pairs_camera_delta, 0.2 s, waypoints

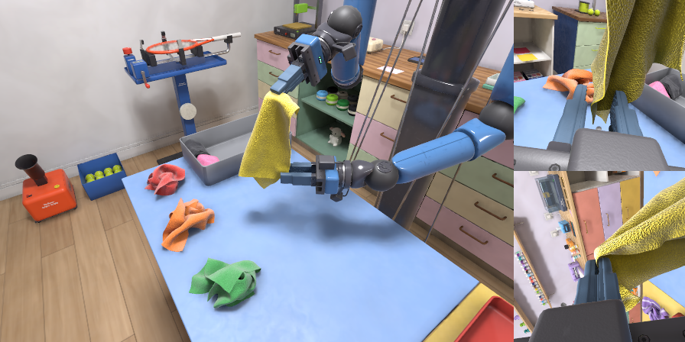R 48 -174 605, -68 72 -15, 39 52 76, 2. L 72 6 697, -99 -2 16, 14 -61 78, 27. Base. Camera 607, -3 -79 -62

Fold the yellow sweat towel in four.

R: position x=+0 y=+0 z=+0 rotation rx=-0.1 ry=+0.0 rz=+0.1 grip=-2 | L: position x=+1 y=+0 z=+0 | base forward=+0 left=+0 turn_left=+0.0
